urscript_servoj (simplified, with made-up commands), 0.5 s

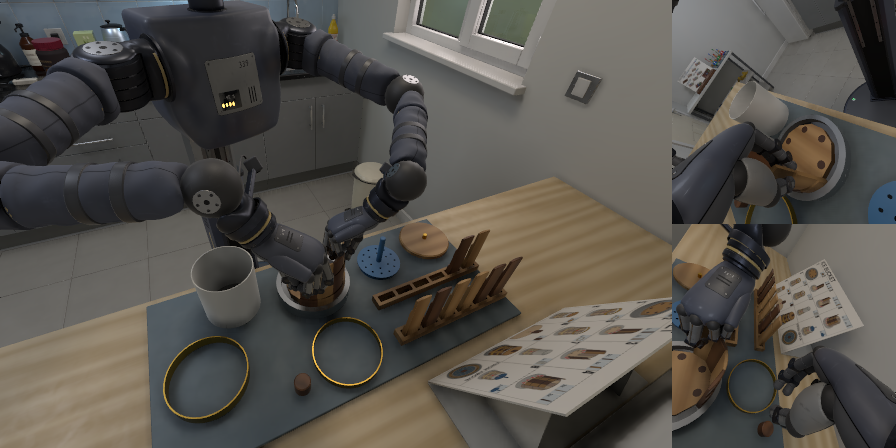R joints 82 56 -84 107 77 -55 14, 551 -182 1102, 0 0 -100, 77 64 0, 18, tips 15 31 125, 24 63 125, 7 63 125, -10 40 66, -21 39 60. L joints 78 16 -91 72 117 -73 -90, 501 -23 1015, 8 -7 -99, 72 69 0, 3, tips 13 -38 124, 24 -55 126, 6 -56 126, -10 -43 56, -22 -42 51. Torso joints 819. Base. Camera 802 -388 1530, -50 55 -67, 72 70 5
right: servoj([1.4279, 0.9782, -1.4578, 1.8725, 1.3470, -0.9570, 0.2416])
right: rq_move(208)
right: set_thumb([0.015, 0.031, 0.125])
right: set_index([0.024, 0.063, 0.125])
right: set_middle([0.007, 0.063, 0.125])
right: set_ring([-0.010, 0.040, 0.066])
right: set_little([-0.021, 0.039, 0.060])
left: servoj([1.3661, 0.2851, -1.5834, 1.2592, 2.0481, -1.2775, -1.5651])
left: rq_move(248)
left: set_thumb([0.013, -0.038, 0.124])
left: set_index([0.024, -0.055, 0.126])
left: set_middle([0.006, -0.056, 0.126])
left: set_ring([-0.010, -0.043, 0.056])
left: set_little([-0.022, -0.042, 0.051])
set_torso([0.819])
set_base([0.000, 0.000, 0.0000])

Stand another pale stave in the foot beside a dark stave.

right: servoj([1.4282, 0.9786, -1.4577, 1.8734, 1.3469, -0.9573, 0.2421])
right: set_index([0.023, 0.062, 0.126])
right: set_little([-0.021, 0.039, 0.059])
left: servoj([1.3653, 0.2855, -1.5840, 1.2598, 2.0477, -1.2769, -1.5654])
left: rq_move(213)
left: set_thumb([0.014, -0.030, 0.124])
left: set_index([0.024, -0.062, 0.126])
left: set_middle([0.006, -0.063, 0.126])
left: set_ring([-0.010, -0.042, 0.057])
left: set_little([-0.021, -0.042, 0.051])
set_base([0.000, 0.000, -0.0002])
